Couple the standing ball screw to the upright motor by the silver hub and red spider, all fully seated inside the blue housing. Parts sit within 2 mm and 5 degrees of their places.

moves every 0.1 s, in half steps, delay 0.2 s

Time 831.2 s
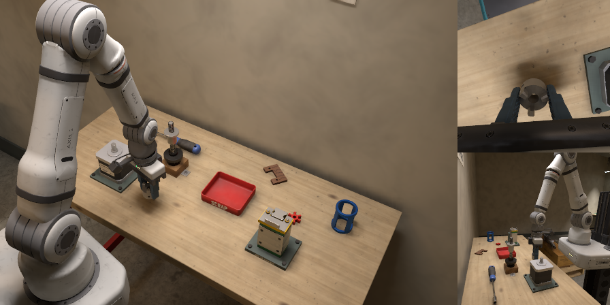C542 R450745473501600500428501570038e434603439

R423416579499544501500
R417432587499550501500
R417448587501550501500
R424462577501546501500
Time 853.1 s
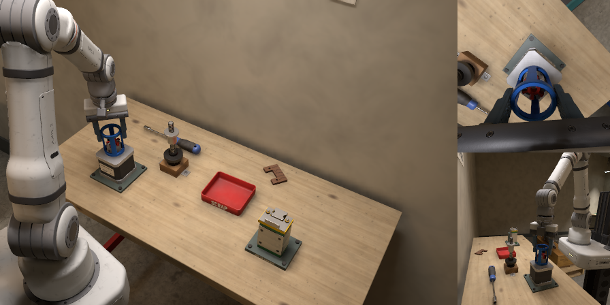C542 R423722502501600500403501476058e416599434

hold
R500502500
R500500500500500500512
R500498500
hold
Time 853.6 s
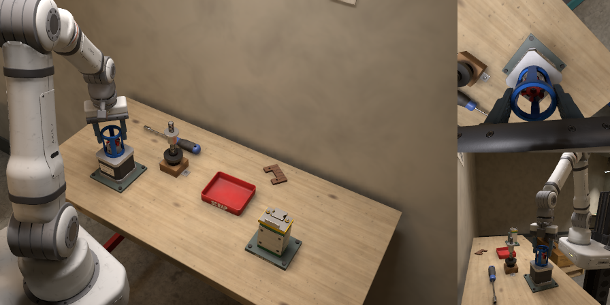C542 R423723502501600500403501476058e416599435

hold
R500496500
R500482500
R501460499
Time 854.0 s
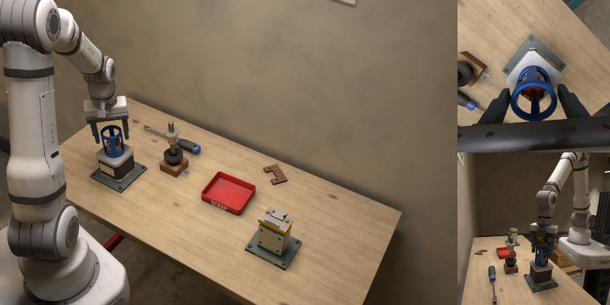C542 R423723502501600500403501476070e416599435

R511432501
R527414503500500500488
R565426510
R600450516499500501477
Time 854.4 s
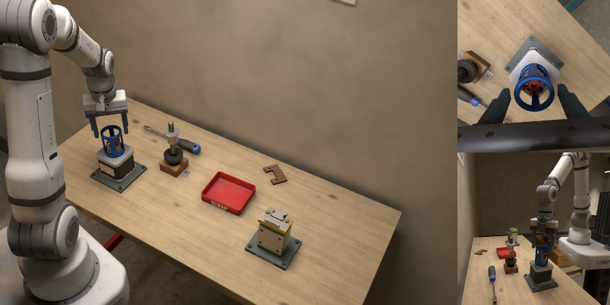C542 R423716502501600500403501476070e416597430

R625474520
R630488521500500500482
R622498517
R607508515500500500497
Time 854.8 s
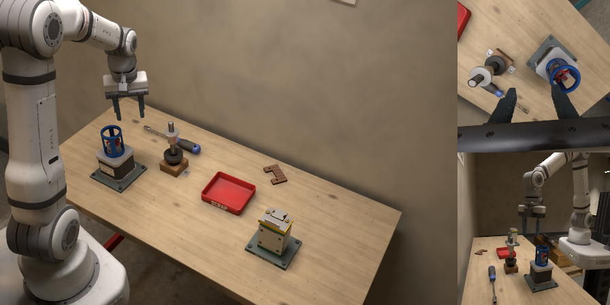C542 R441704505500600500403500476048e421596427

R577518512
R546524507
R518516503
hold
